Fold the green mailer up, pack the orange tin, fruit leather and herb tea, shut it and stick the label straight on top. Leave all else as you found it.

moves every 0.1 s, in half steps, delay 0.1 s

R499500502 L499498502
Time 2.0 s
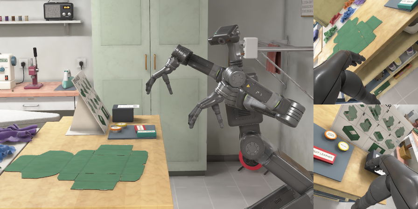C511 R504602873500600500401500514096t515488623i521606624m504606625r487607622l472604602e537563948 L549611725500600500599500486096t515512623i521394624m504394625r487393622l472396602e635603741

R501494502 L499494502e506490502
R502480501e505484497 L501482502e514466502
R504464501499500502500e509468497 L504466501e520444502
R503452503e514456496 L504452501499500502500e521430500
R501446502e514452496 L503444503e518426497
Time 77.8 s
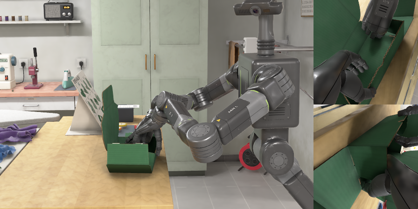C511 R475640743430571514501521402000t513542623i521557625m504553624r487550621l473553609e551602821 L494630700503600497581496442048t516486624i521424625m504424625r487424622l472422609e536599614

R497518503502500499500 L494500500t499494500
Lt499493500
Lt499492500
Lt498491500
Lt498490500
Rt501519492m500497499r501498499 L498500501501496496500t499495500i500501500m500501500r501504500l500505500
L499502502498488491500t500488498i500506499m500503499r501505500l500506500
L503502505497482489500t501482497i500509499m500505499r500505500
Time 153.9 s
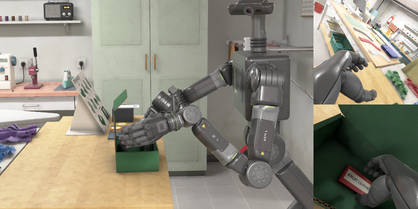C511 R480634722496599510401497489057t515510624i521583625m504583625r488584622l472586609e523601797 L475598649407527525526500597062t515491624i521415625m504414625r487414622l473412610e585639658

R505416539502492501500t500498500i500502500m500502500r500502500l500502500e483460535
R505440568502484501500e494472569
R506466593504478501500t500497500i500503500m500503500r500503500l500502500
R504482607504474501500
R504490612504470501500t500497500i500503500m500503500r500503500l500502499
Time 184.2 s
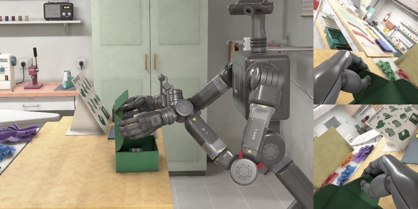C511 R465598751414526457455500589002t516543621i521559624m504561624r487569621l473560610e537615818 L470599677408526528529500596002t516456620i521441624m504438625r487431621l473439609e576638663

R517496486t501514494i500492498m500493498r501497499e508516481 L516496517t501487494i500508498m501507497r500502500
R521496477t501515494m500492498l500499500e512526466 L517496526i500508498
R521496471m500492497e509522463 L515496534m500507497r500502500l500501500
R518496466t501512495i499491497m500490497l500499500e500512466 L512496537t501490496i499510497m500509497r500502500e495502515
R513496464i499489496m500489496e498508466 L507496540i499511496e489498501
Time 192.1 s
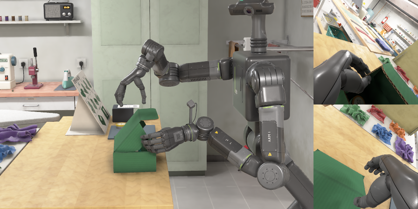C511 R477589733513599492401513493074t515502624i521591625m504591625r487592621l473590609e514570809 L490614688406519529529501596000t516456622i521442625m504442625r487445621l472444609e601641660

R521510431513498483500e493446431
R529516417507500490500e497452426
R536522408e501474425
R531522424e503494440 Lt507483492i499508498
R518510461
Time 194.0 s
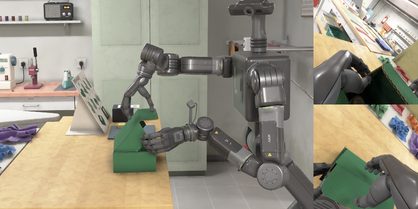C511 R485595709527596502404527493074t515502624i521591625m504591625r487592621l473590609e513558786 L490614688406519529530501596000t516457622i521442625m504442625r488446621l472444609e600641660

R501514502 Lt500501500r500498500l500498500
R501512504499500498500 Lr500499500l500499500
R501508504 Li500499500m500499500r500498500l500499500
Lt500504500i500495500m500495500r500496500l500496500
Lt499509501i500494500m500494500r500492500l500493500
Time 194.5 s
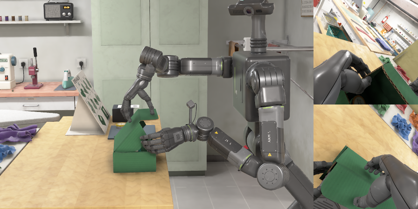C511 R485598709529596502405529493074t515502624i521591625m504591625r487592621l473590609e513560786 L490614688406519529530500595003t516459622i521440625m504441625r488444621l472442609e600641660

Lt499510501i500496500m500496500l500492500
Lt499507501i500499500m500500501
L504496501t500506501i500498500m500498500r500496500l500495500
L521494500
Rt500499500 L539492501496500501500t500504501i500498500m500497500r500496500l500497500e534490485
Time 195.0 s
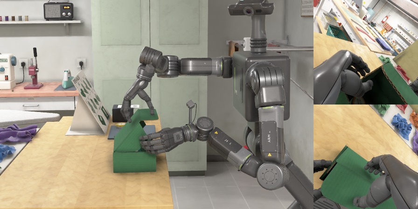C511 R485598709529596502405529493074t515502624i521591625m504591625r487592621l473590609e513560786 L490614688406519529530500595019t515469624i521435625m504436625r488436621l472433609e600641660

L541494504487504500500t500503500l500498500e535486475
L530496505477506501500t500504500i500498500m500498500r500497500l500497500e526486468
L521500508468508503500e517488465
R499498502 L514500508464510502500t500503500i500497500m500497500r500498500l501497500
L512502510464512502500
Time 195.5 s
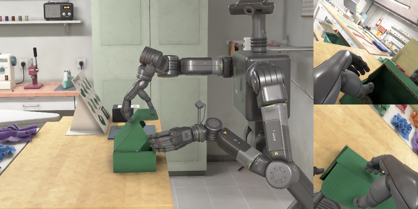C511 R485598709529596502405529493075t515501624i521591625m504591625r487592621l473590609e513560786 L498614688407523529533515593028t515475624i521432625m504432625r488431622l472429609e607638654

Rt500501500 L509504511463512504500t500502500i500498500m500498500r500498500l500498500
L509506513462510503500
L508506515462510503500t500502500i500499500m500498500r500498500l500499500
L506508514462510503500i500499500l500499500e495484467
L504510514464510502500t500502500i500498500r500498500l500498500e491482466
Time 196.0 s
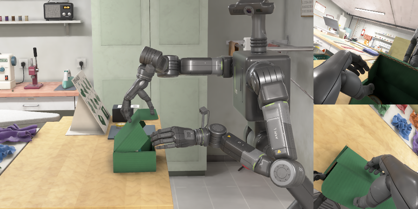C511 R485598709529596502405529493074t515502624i521591625m504591625r487592621l473590609e513560786 L500615691410531529541545579033t515477624i521429625m504429625r488428622l472427609e609634645

L502510515464510502500
L502510515463510504500t500502500i500498500m500499500l500498500
L502510515462510503500r500499500
L504510516462512501500t500502500i500498500m500498500r500498500l500498500
L503510518462512501500i500499500l500499500
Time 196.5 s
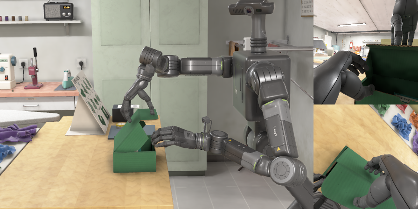C511 R485598709529596502405529493074t515502624i521591625m504591625r487592621l473590609e513560786 L501619694411539525546569556038t515480624i521427625m504427625r488426622l472424609e607630638

L504510516463510504500t500502500i500499500m500498500l500498500
L504510516463510504500i500499500e486484477
L504510516464510502500t500502500i500498500m500498500r500499500
L502510515462510501500
L501510517462510501500i500498500m500498500r500498500l500498500
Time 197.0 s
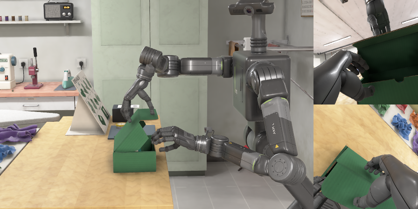C511 R485598709529596502405529493074t515502624i521591625m504591625r487592621l473590609e513560786 L502622698413545519549584523043t515482624i521424625m504424625r488424622l472422609e604626632

L503512518463512504500
L499514523466510502500
L485520535477506501500
L471528550487504500500
L476534539e476524531
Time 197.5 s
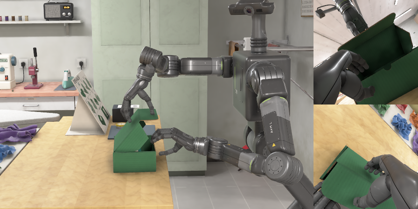C511 R485598709529596502405529493074t515502624i521591625m504591625r487592621l473590609e513560786 L501626703413548513548588496045t515483624i521423625m504423625r488423622l472420609e601626632

L492536521498502499500
L507526504
L514512502t501501501
L512502502
hold
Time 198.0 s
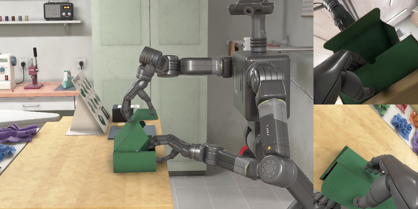C511 R485598709529596502405529493074t515502624i521591625m504591625r487592621l473590609e513560786 L499634708414549513548587493045t515483624i521423625m504423625r488423622l472420609e599629636

L501498502i500501500
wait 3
L501498502
L503498505
Li500502500
hold
hold
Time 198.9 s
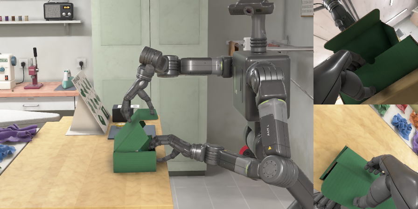C511 R485598709529596502405529493074t515502624i521591625m504591625r487592621l473590609e513560786 L500634708414549513548587493046t515484625i521422626m504423625r488423622l472420609e599629636

R506508502498500512500
R510516503499500523500
R512520503498500527500t501501500
R510520503499500525500 Li500502499
R505522504498500520500
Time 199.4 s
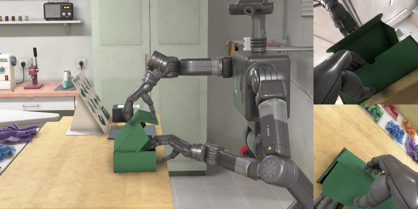C511 R486601709515599501401515493074t515502624i521591625m504591625r487592621l473590609e512561789 L500634708414549513548587493046t515484625i521423626m504423625r488423622l472420609e599629636

R499522502499500518500
R495522503500500513500
R491522502500500508500
R487520502
R485520502 Li500502500
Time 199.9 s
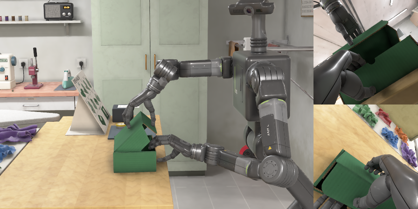C511 R484607709503600500400503493076t515500624i521591625m504591625r487592621l473590609e512565790 L500634708414549513548587493046t515484625i521423625m504423625r488423622l472420609e599629636

R482520503501502496500
R481520501500502492500t500504501
R481520501500500487500t500505501 Li500502501
R480518503500500487500t501507501
Li501502500
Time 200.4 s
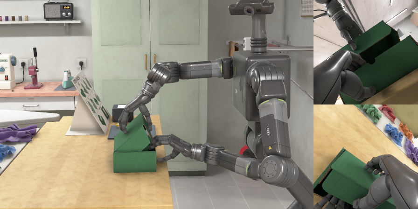C511 R481611709510599501401510493079t515497624i521591625m504591625r487592621l473590609e513567789 L500634708414549513548587493046t515484625i521423626m504423625r488423622l472420609e599629636

R493506502t501509501
Rt501510502
Rt501510502
Rt501510501
Rt501505501r500498500l499502500 Li500502500
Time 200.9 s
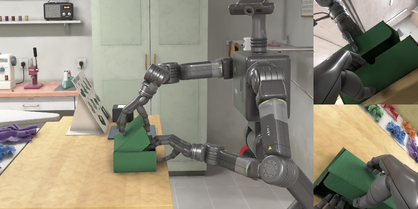C511 R480612709512599500401512493076t515500625i521591625m504591625r487592621l473590609e513568789 L500634708414549513548587493046t515484625i521423626m504423625r488423622l472420609e599629636

Rt500507500i500497500m500498500r500494500l499498500
Rt501511501i500494501m500497500
Rt501513501m500497500 L502488501
Rt501511501i500495500m500497500r500497500l500499500 L505470497
Rt501508501i500497500 L527468485
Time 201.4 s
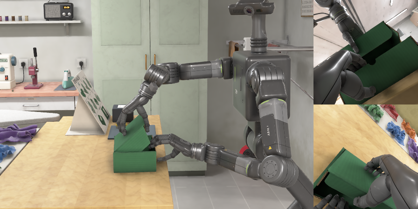C511 R480612709512599500401512493072t515503625i521589626m504590625r487587621l472588609e513568789 L500632708414549513548587493045t515484625i521424626m504423625r488423622l472420609e599629636

Rt500506500 L558482467t500498500i500502500m500501500r500501500
Rt500504500i500499500m500499500 L562490447500498500500t500497499r500503500l500503500
Rt500503500 L538488430499498498500t500491498i500504499m500502499r500505500l500506500
Rt501502500i500499500 L511486420t500496500i500503500m500505500l500505500e510420426
Rt501502500i500499500m500499500 L500484416499500496500t500494499i500504499m500502499r500505500l500505500
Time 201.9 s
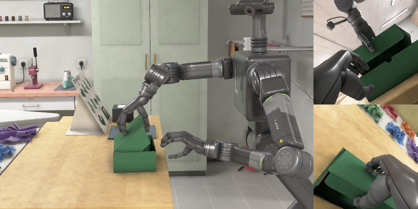C511 R480612709511599500401511493073t514501624i521589626m504590625r487585621l472587609e513568789 L511628695414550512549587493037t515478624i521428625m504424625r488426622l472424609e608619625

Rt501502500i500501500 L492480416499500496500t501486497i499508498m500504499
Rm501500500 L484474414499500496500t500498500i500502500m500503500r500503500l500503500
R503506505500500506500t501503501 L472468410498500493500t499501501i500501501m500503501r500503500l501503500
R509516505501500519500 L458462408498498491500m500503501r500502500
R513524504500500529500t500503501 L464468433498498493500t500499500m499500500
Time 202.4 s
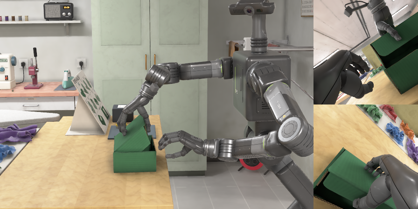C511 R480613709508600501401508493077t515498624i521590626m504590625r487585621l472587609e513568789 L507622672417554512553584492027t515473624i521432625m504430625r488432622l472429609e606592607

R515528505499500533500t500506501i500499500e500508506 L480482469t501491498i500505499m500502499
R513528504497500530500t500511501i500497500m499498500 L495494494t500500501i500501500m500502500
R511526505498500529500t501513501i500495500 Lt500498500i500502500m500501500
R509520505498502520500t500505501i500498500m500499500 L499498502500500500500t499505501i500498501m500501501
R509514505498502512500t500498500i500499500r500499500l500499500 L499500502
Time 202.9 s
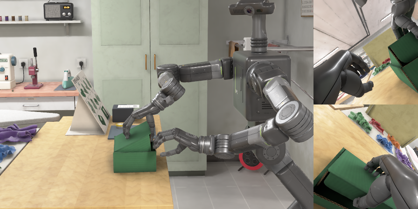C511 R483619709482598499402482493073t515501624i521589626m504590625r487585621l472587609e513570791 L504619665418556511555583492022t515470624i521434625m504432625r488432622l473430609e602580603

R508508502499500502500t500496500i500501500m501500500r500501500l500501500
R510506503501500496500r500501500l500501500
R510508503502500494500t500501500i500501500m500499500
R512510503500500492500t500501500i500501500m500499500r500501500l500502500
R512512503501500490500t500495499i500508500m500506500r500508500l501505499
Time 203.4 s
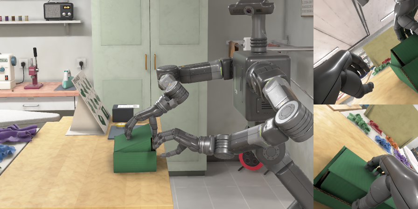C511 R485620709480598498402480493086t515493624i521594625m504595625r487588621l472588609e513572791 L504619665418556512555583492025t515473624i521433626m504432626r488432622l473430609e602580603

R512518503502500488500t500496500m500502501r500511500l501506498
R512520503502500486500i499506500m500506501r501515500l500511495
R507524504502500486500t500502501m500503501r501508500l499507497
R505524504502500488500t500498499i500506497m499507500r500507500l499509495
R503522503500500487500t500498499m499507500l499506497
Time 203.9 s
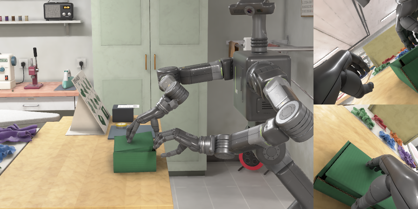C511 R488623709488599499401488493096t515490624i521603625m504603625r488604621l472599605e513574791 L504619665418556512555583492026t515473624i521433626m504432626r488432622l473430609e602580603

R503518503t500497499i500502499m499507500l500505497
R501512504500502492500m500505500
hold
hold
Ri501504499m500501501
hold
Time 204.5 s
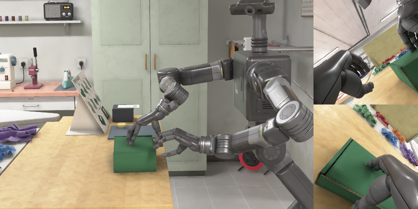C511 R490625709491600499401491493096t515487623i521603625m504609625r487607621l473602603e513575791 L504619665418556512555583492026t515473624i521433626m504432626r488432622l473430609e602580603

Ri501505498m500500501
Ri500502499 L493500502
Ri500501500m500499501 L493500504
hold
Rm500498501
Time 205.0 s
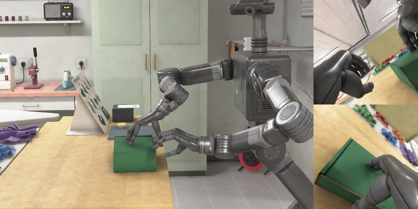C511 R490625709491600499401491493096t515487623i521604625m504609625r487607621l473603603e513575791 L503619665418556512555583492026t515473624i521433626m504432626r488432622l473430609e602581603

hold
Rm500498502
Rm500497502
hold
L496500501
Rm500497501
Rm500496501
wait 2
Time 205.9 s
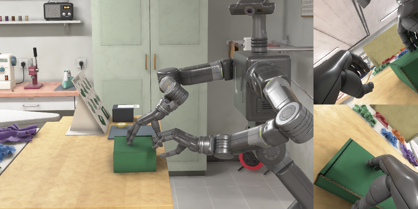C511 R489624709490600499401490493096t515487623i521606624m504608625r487607621l472603603e513575791 L503619665418556512555583492026t515473624i521433626m504432626r488432622l473430609e602581603

Rm499496502
hold
Rm499495502
hold
hold
hold
Rm500494501
hold
hold
Rm500494502
hold
hold
hold
hold
Rm500493502
hold
hold
hold
hold
Rm499493502
hold
hold
hold
Rm500492502
hold
hold
hold
hold
hold
hold
Rm499492502
hold
hold
hold
hold
hold
hold
hold
hold
hold
hold
hold
Rm500491502
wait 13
Rm499491503
hold
hold
hold
hold
Rm500492501
hold
hold
hold
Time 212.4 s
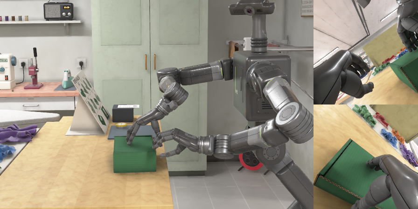C511 R489624709490600499401490493096t515487623i521606624m504606625r487607621l472603603e513575791 L503619665418556512555583492026t515473624i521433626m504432626r488432622l473430609e602581603

hold
hold
hold
hold
hold
hold
hold
hold
Rm499492501
hold
hold
hold
hold
Rm499492502
hold
hold
hold
hold
hold
Rm500492503
hold
hold
hold
hold
hold
hold
hold
Rm499492501
hold
hold
hold
hold
Rm500492502
hold
hold
hold
hold
hold
hold
hold
hold
hold
hold
hold
Rm499492502
hold
hold
hold
hold
hold
hold
hold
hold
hold
hold
hold
hold
hold
hold
Rm500492502
hold
hold
hold
hold
hold
hold
hold
hold
hold
hold
hold
hold
Rm499491502
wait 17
Rm500491502
hold
hold
hold
hold
hold
hold
hold
hold
hold
hold
hold
hold
hold
Rm499492502
hold
hold
hold
hold
hold
hold
hold
hold
hold
hold
hold
hold
Rm500491502
hold
hold
hold
hold
hold
hold
hold
hold
hold
hold
hold
hold
hold
hold
hold
hold
Rm499492502
hold
hold
hold
hold
hold
hold
hold
hold
hold
hold
hold
hold
hold
hold
hold
Rm500491502
hold
hold
hold
hold
hold
hold
hold
hold
hold
hold
hold
hold
hold
hold
Rm499492502
hold
hold
hold
hold
hold
hold
hold
hold
hold
hold
hold
hold
hold
Rm500491502
hold
hold
hold
hold
hold
hold
hold
hold
hold
hold
hold
hold
hold
hold
Rm499492502
hold
hold
hold
hold
hold
hold
hold
hold
hold
Re506530500
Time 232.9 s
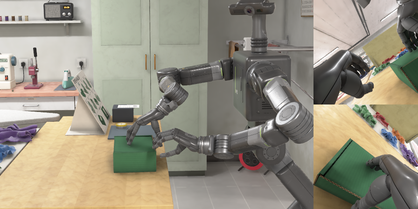C511 R489624709490600499401490493096t515487623i521606624m504606625r487607621l472603603e513575791 L503619665418556512555583492026t515473624i521433626m504432626r488432622l473430609e602581603

Rm500492502e513562498
R501512504e522586496
Re528590490
R501512502e534588485 L499498502
Re537582482
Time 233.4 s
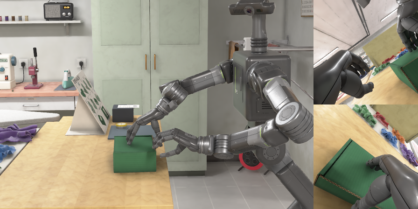C511 R489624709491600499401491493096t515487623i521606624m504606625r487607621l472603603e517589791 L503619665418556512555583492026t515473624i521433626m504432626r488432622l473430609e602581603

R501512502502500494500e540580477
Re543576473
R501512504e538560476
Rm501492501e523532486
hold
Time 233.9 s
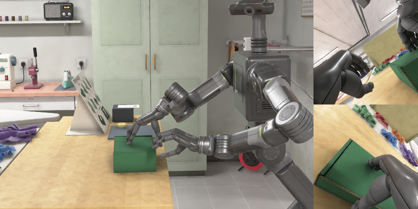C511 R489624709490600499401490493096t515487623i521606624m504606626r487607621l472603603e526607785 L503619665418556512555583492026t515473624i521433626m504432626r488432622l473430609e602581603

hold
hold
hold
hold
hold
hold
hold
hold
Rm500492502
hold
hold
hold
hold
hold
Rm500492502
hold
hold
hold
hold
hold
hold
hold
hold
hold
hold
hold
hold
hold
hold
hold
hold
Rm500492501
hold
hold
hold
hold
hold
hold
hold
Rm501493502
hold
hold
hold
hold
hold
Rm500492502
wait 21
R501488504e489484501 L488492507493510489500
R500462506e474460505 L476486512485522479500
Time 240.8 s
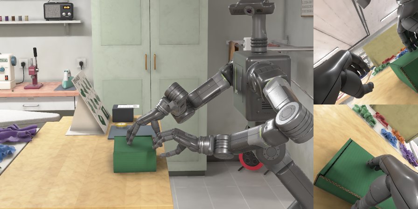C511 R489624709490600499401490493096t515487623i521606624m504606625r487607621l472603603e527608785 L503619665418556512555583492026t515473624i521433626m504432626r488432622l473430609e602581603

R497432516499500496500m500498500e458430515 L469480514482528476500
R497420530500500500500t500503501i500498501m500503499r500497500l500499500e454414530 L471482512482528476500
R499440554501502504500m500504499e463422554 L474484511483524478500
R500470571502504509500t500502501m500503499e476440574 L478486510485522481500
R499488573501506511500t500503501i500497501m500499499r500497500l499500500e486452575 L482486511488520484500
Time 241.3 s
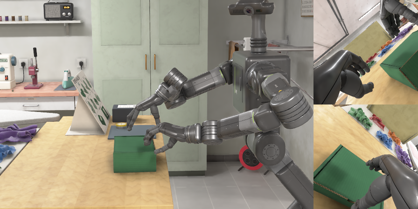C511 R489610717490599500401490494096t515490624i521604625m504603626r487604621l473600605e517589796 L496616668436574519567566466026t515473624i521433626m504432626r488432622l473430609e597569601

R498496562501504511500t500506502m500500499e494464563 L485488510491516487500
R499500552500504508500t500501500i500499500m500499500l499502499e499474552 L485490508493512489500
R500502548500504506500t500504501i500499500m500499500e503486545 L488492507493510489500
R499500546502504509500t500510502i500496501m500496500 L488492507493510489500
R498500548502504509500t500502500i500501499r500497500l499500500 L487490509493512489500
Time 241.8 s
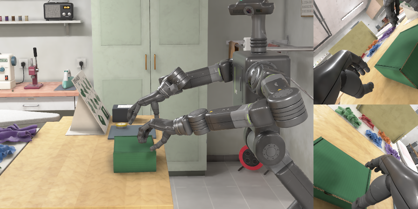C511 R488610731482598501402482498092t515493624i521599626m504602625r487602621l473599605e517583809 L493614669446582520568557454026t515473624i521433626m504432626r488432622l473430609e595569601

R499502552502504509500i500502498 L487490509493512489500
R501502554502504509500i500504498 L489488509492512491500
R501502554502504509500i500504498l500501499 L489490507491512489500
R499502558501504511500t500502500i500504498m500497500r500497500l501500500e519498554 L487490509491514489500e472498504
R499504579500506515500i500504498l500501500e532496574 L480488511488520484500
